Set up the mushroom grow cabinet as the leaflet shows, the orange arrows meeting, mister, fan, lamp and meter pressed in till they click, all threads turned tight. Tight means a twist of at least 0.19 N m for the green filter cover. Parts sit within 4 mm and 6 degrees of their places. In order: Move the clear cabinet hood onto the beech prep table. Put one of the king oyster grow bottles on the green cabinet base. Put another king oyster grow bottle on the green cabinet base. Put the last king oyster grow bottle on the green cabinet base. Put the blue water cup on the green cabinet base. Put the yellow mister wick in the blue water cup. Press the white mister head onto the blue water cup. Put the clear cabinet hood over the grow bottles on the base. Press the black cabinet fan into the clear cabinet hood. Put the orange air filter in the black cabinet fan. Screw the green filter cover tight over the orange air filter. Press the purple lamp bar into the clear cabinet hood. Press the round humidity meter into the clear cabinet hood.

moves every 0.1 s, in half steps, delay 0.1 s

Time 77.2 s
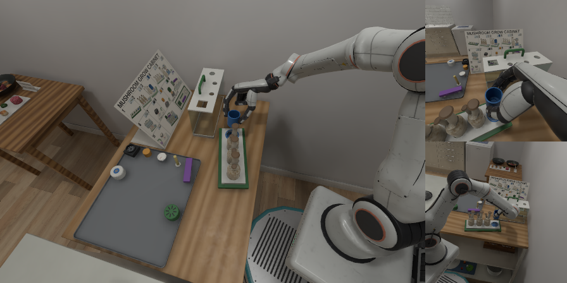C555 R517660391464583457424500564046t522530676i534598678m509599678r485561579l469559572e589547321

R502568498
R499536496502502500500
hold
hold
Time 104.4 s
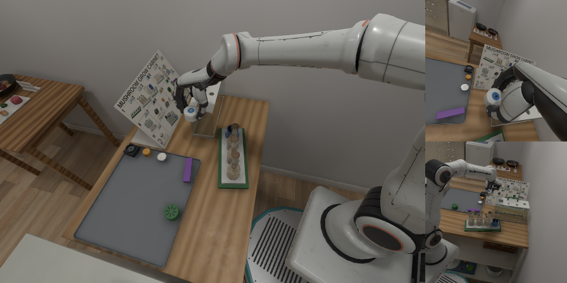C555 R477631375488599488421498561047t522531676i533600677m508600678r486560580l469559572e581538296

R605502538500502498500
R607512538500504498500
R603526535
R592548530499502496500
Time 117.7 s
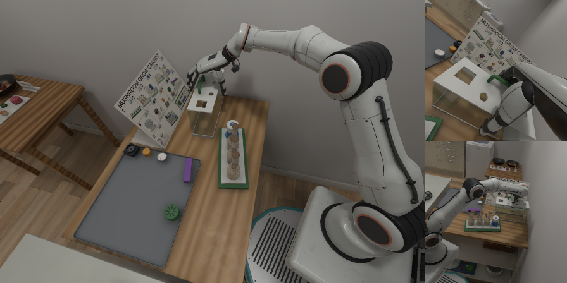C555 R487652429491600502403491521136t521484675i530649677m506649678r482650673l460647646e571564337

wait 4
Rt500507502i500496501m500498500r500499500l500499501
Rt500511502i500493501m500495500r500495500l500497502
Ri500493501
Rt500506500i500495500m500495500
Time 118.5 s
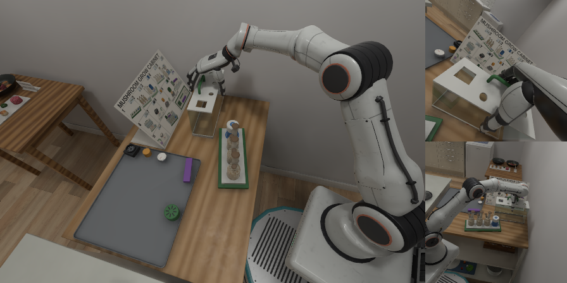C555 R487652429492600502403491521130t521493677i530643678m506646678r482646673l460645647e571564337

Rt500503500i500495500m500495500r500496500l500496502
Rt500504500i500496500m500495500l500496502
Rt500505500i500496500m500495500r500496500l500495502
Ri500496500m500495500r500496500l500495502
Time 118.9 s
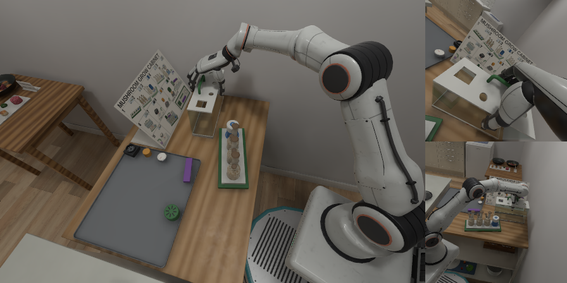C555 R487652429492600502403491521117t521499677i530636678m506639678r482641673l461637651e571564337

Rt500504500i500496500m500495500r500496500l500494502
Rt500504500i500496500m500495500r500496500l499494502
Rt500504500i500496500m500495500r500496500l499494501
Rt500499500i500496500m500495500r500496500l499501500
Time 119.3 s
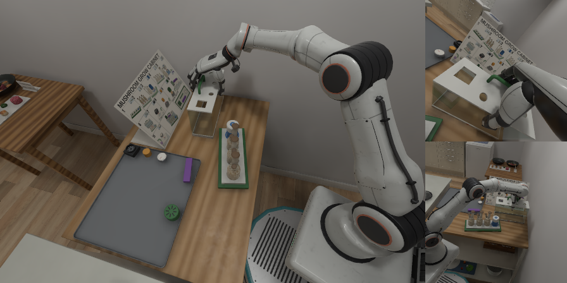C555 R487652429492600502403491521109t521502677i530632678m506634678r482637673l462627655e571564337

Ri500501500m500495500r500496500
Ri500501500m500495500r500496500
Rt500504500i500498500m500499500r500494500
Rt500516501i500491501m500496500r500493500
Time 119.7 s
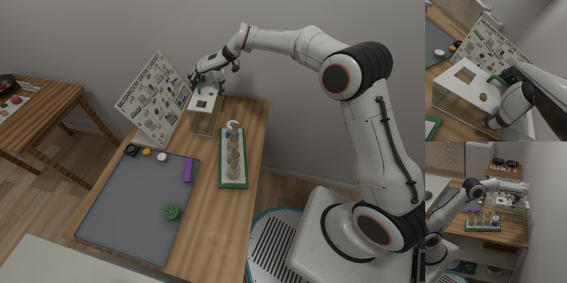C555 R487652429491600502403491521107t521502677i529631678m506630678r482631673l461628655e570564337

Rt501528500i500485500m500493499l500499500
Rt501534499i500482500m500490499r500496500
hold
Rt501534499i500482501m500490500l500498501
Rr500495500
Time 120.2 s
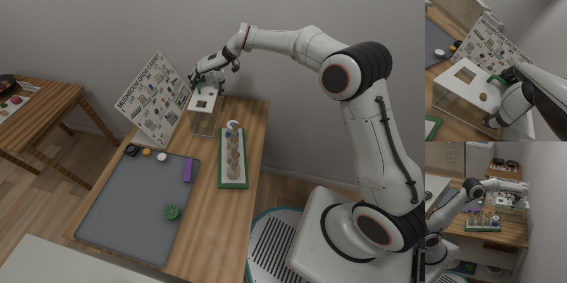C555 R487652429492600502402492520104t522504677i530629678m506630678r482630673l461628654e570564337

Ri500482500l500497501
hold
R502496498m500489499l500499500
R501476496
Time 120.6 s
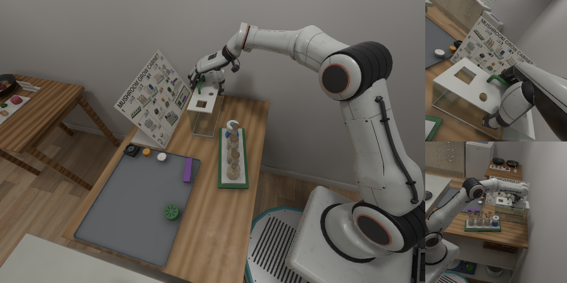C555 R487652429492600502402491520104t522504677i530629678m506629678r482630673l461627655e570564337

R501446496
R501408496500498502500
R505382491500496500500
R508376485500494500500
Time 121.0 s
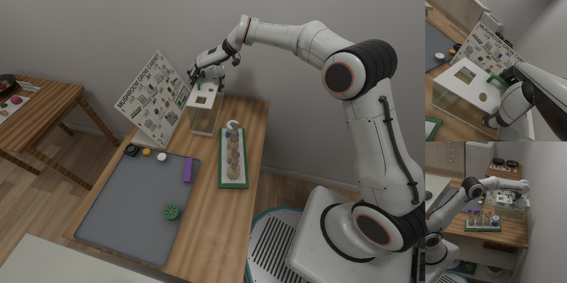C555 R487640429491600502402491519104t522503677i530629678m506629678r482629673l461627655e572561334

R508380476500494500500
R515388465500494500500
R519394453500494500500
R526404435500494500500
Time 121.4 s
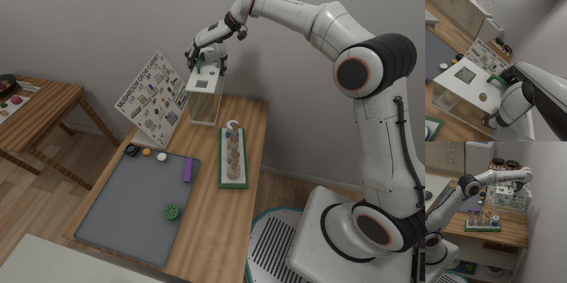C555 R489619425491600502402491516104t522503677i530629678m506629678r482629673l461627655e574557330

R530418422
R535436410498494500500
R539454401498492498500
R543474398498494498500t499534498m500491499
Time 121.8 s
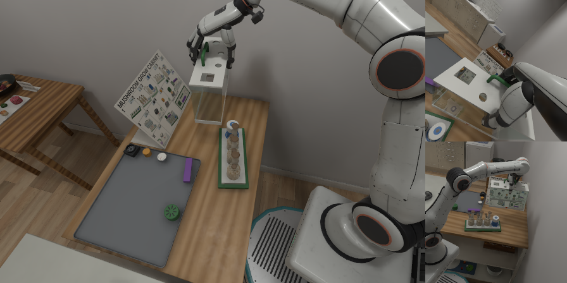C555 R497602407491600503401490511104t522503677i530629678m506629678r482629673l461627655e583543311

R543484396498494498500
R542492394498494498500
R542494394498494498500
R543494396498494498500
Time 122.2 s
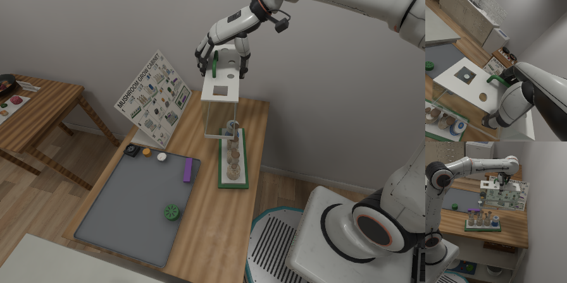C555 R505600388491600503401491508104t522503677i530629678m506629678r482629673l461627655e590536296

R541494402498494498500
R534502420496494499500
R525510441
R513510468498496498500
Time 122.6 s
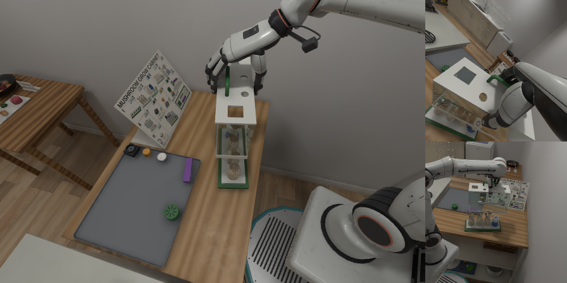C555 R514601366491600502401490504104t522503677i530629678m506629678r482629673l461627655e600534276

hold
hold
hold
R502516500496500499500
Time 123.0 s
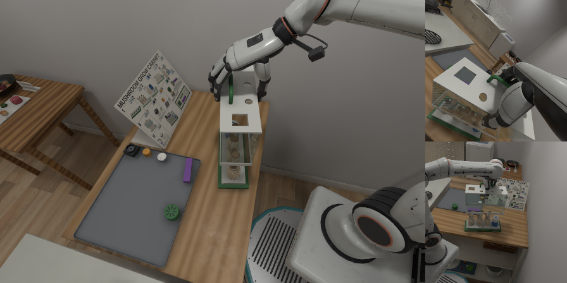C555 R515603363491600502400491502104t522503677i530629678m506629678r482629673l461627655e601534275

R502540500
R502556502498500498500
R502560500
R502562498
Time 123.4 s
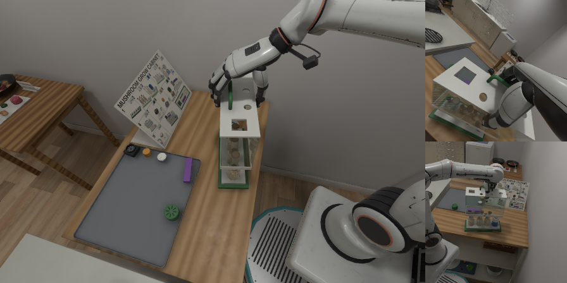C555 R515611363492600499400492503104t522503677i530629678m506629678r482629673l461627655e600534277

R502560498
R502562498
R502562498t498534498r501495500
R502560498
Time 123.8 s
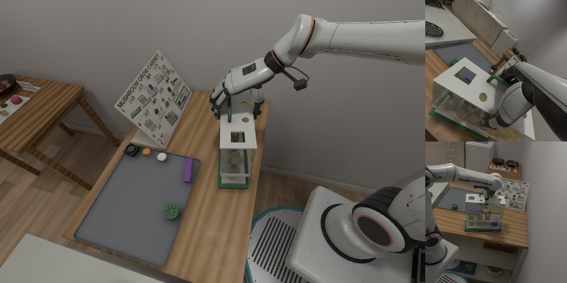C555 R515626363493600499400493503104t522503677i530629678m506629678r482629673l461627655e598534280

R502558500502500502500
R502548498
R502536498
R502524498
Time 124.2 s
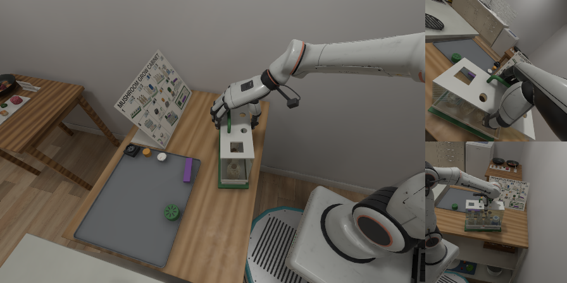C555 R515639363492600500400492503104t521503677i530628678m506629678r483629673l461627655e596534285

R504518497
R502516500
R502514500
R502506498
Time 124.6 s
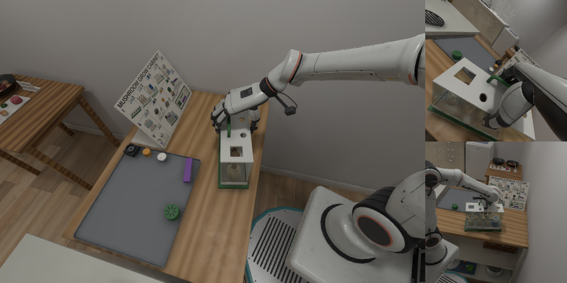C555 R515646363492600500400492503104t521503677i530628678m506629678r483629673l461627655e594535288

hold
hold
hold
R502498500t500525500i499487501m500493500r500496500
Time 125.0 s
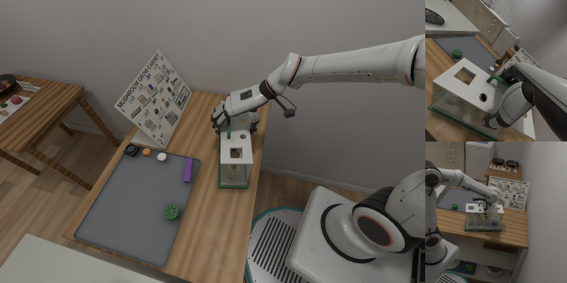C555 R515647363492600500400492503104t521503677i530628678m506629678r483629673l461627655e594535287

Rt500509500i500496500m500498500r500499500l500499500
Rt500499500i500501500m500501500r500501500l500501500
Rt500499500i500501500m500501500r500501500l501498501
Rt500499500i500502500m500502500r500502500l500502499
Rt500499500i500502500m500502500r500503500l500503499
Rt500495500i500507500m500506500r500506500l499508497
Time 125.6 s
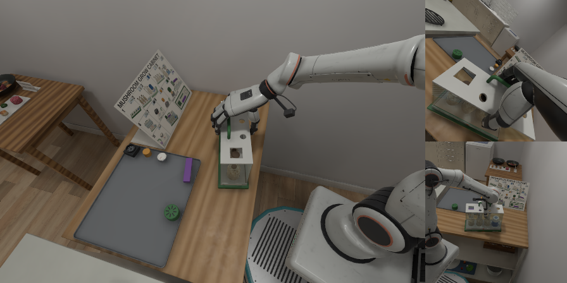C555 R515647363492600500400492503109t521500677i530631678m506631678r482631673l462627655e594535288

Rt500489500i500511500m500511500r500511500l499518492
Rt500489500i500508501m500512500r500511500
Rr500509500l499510495
Ri500503500r500504500
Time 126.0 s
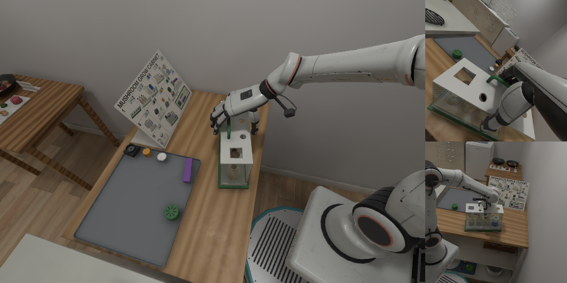C555 R515647363492600500400492503130t521490677i530642678m506641678r482642673l461640649e594535288

hold
R500496498
R500474498
R500448500
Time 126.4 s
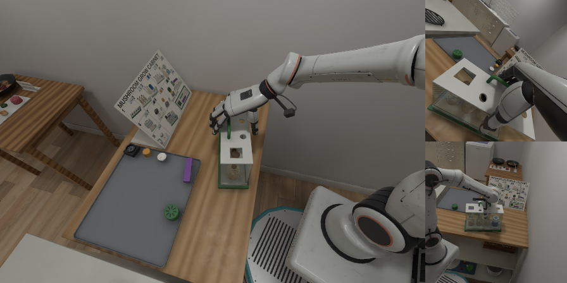C555 R515645363492600500400492503135t521488676i530644678m506645678r482646673l461642649e595534287

R502424500
R502414500
R502422498
R500442500
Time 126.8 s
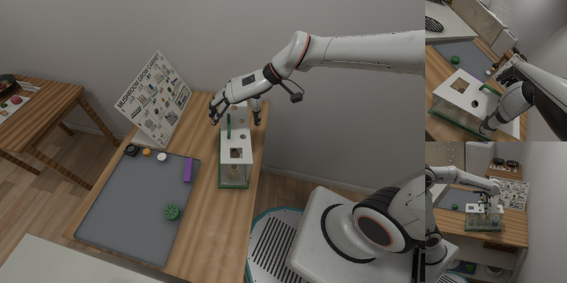C555 R515630363492600501400492503135t521488676i530645678m506645678r482646673l461642649e597534282

R500470500
hold
hold
hold
hold
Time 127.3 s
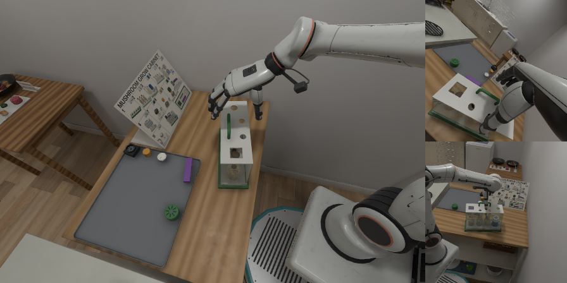C555 R515625363492600500400492503135t521488676i530644678m506645678r482646673l461642649e598534279

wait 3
Ri500501500
Rt500499500i501502500m501501500r500489501l500501500
Rt500498499i503503499m502502500r500449492l502473507
Rt500497499m503504500r502420461l508430493
Ri503503499r504428427l510415456
Rr503463437l506445432
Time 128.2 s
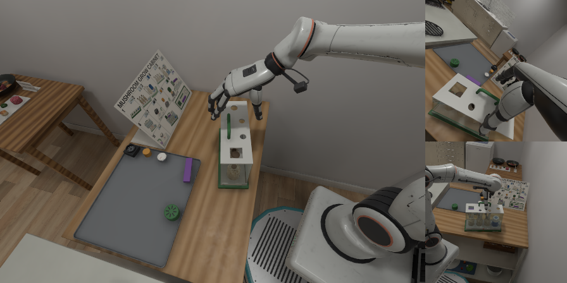C555 R515625363492600500400492503136t521486675i532644678m508647678r482593663l464610655e598534279

hold
Rl500501479
Rr500500497l501500497
Rr500500497l501500497
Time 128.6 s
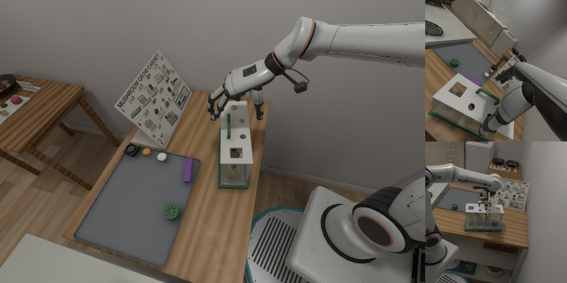C555 R515625363492600500400492503136t521485675i534645678m509649678r486556600l470555588e598534279

Rr500500497l501500497
Rr500500497
Rr500500497l500501499
Rl500501499
Rr500501498
hold
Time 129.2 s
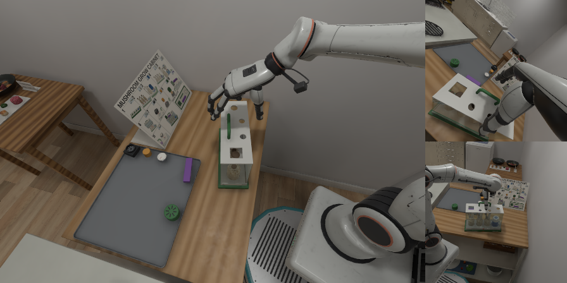C555 R515625363492600500400492503136t521485675i534646678m509649678r486557594l470555585e598534279

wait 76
R498496500t500503501i500501500m500499500
R483480493502502500500t500511501i500495500m500494500
R463466483504504499500t500516501i500490500m500488500
R434472468506506499500i500489500m500488500
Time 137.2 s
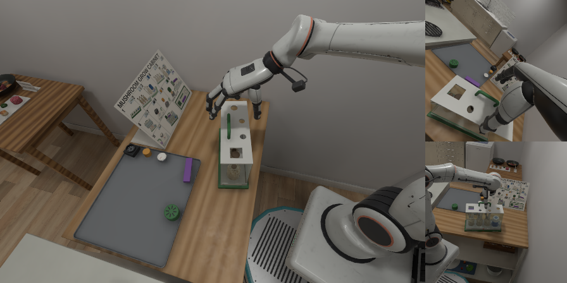C555 R512622362492600501400492504130t521492677i533642679m509645678r486557594l470555585e599534279

R411490459506508499500t500511500i500490500m500488500
R400498455508510499500t500512500i500489500m500488500
R396498454508510501500t500514500i500489500m500488500
R398498455509510503500t500513500i500490500m500488500
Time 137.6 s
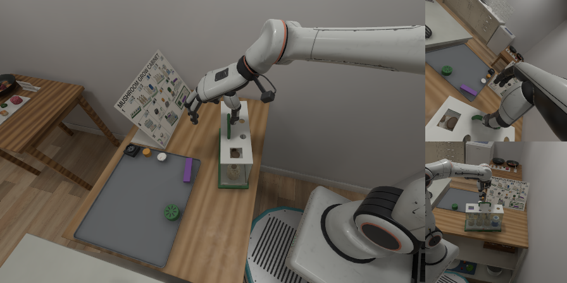C555 R493620354495600506401495510098t521508677i533627678m509629678r486557594l470555585e598534278

R396500457509510503500t500510500i500489500m500488500
R395500464507510503500t500503500i500490500m500489500
R394498472507508503500t500502500i500496500m500495500
R392498482509508503500t500498500m501500500
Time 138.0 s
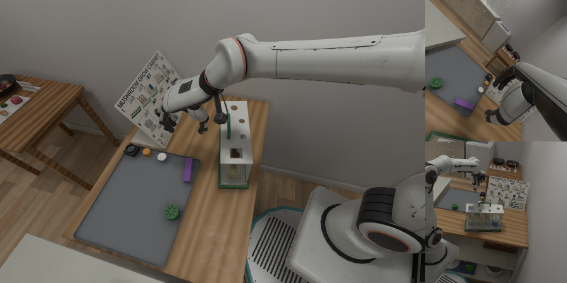C555 R468620345497599512402495518074t521519677i533614678m509614678r486557594l470555585e589535283

R387500491509510503500t500507499i500497499m500497499r500501498l500500498
R387500503508510501500t500501500i500497500m500498500r500501500l501500500
R391498515508508501500t500505500i500497500m500497500r500500499l500500499
R395498526507508503500t500499500i501500500m500500501r500500501l500500501
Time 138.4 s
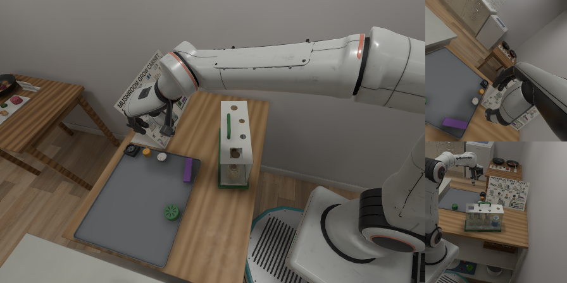C555 R443620346500599517403496525069t521522676i533612678m509612678r486557593l470555584e570540290

R396500536507510503500t500499500
R402502544508510501500i500501500
R404504549508508501500
R411514552508508501500
